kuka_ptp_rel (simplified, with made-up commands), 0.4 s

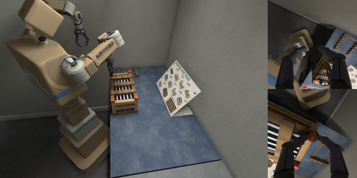R joints 108 4 -111 89 -71 17 104, 398 -99 171, 1 -2 -100, 33 94 -1, 22, tips 0 -19 146, 0 19 146. L joints 141 20 -121 100 -72 44 -36, 380 209 350, 0 0 -100, 94 -34 0, 34, tips 0 26 146, 0 -25 146. Torso joints 541. Base. Camera -229 -816 821, 60 43 -68, 60 -80 2

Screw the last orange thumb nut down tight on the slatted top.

R: PTP_REL {A1 0.80, A2 -0.64, A3 -1.97, A4 -0.29, A5 1.90, A6 1.07, A7 6.56}
R: GRIP(6.9)
L: PTP_REL {A1 -0.10, A2 0.01, A3 -0.02, A4 0.01, A5 0.06, A6 -0.09, A7 0.03}
